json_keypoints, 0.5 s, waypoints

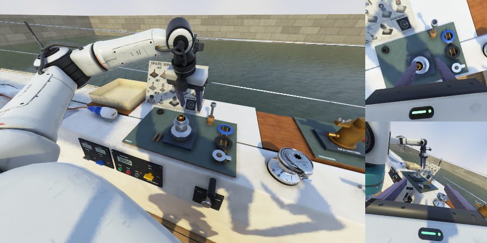R 258 -301 275, 49 87 -7, 86 -46 21, 128. L 521 251 218, 34 3 -94, 9 -100 0, 65. Base. Head 33 40. Camera 141 46 495, 64 41 -65, 54 -84 0
{"right": {"points": [199.5, -405.3, 283.4, 194.1, -266.4, 259.8, 321.6, -335.2, 290.4]}, "left": {"points": [479.7, 247.3, 330.4, 524.5, 208.6, 217.7, 516.8, 292.9, 217.5]}, "base": [0.0, 0.0, 0.000], "head": [0.574, 0.705]}

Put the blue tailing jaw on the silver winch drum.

{"right": {"points": [199.7, -405.4, 283.3, 194.3, -266.6, 259.7, 321.8, -335.2, 290.2]}, "left": {"points": [588.0, 131.5, 234.3, 632.5, 74.0, 122.2, 629.6, 191.7, 122.4]}, "head": [0.572, 0.705]}
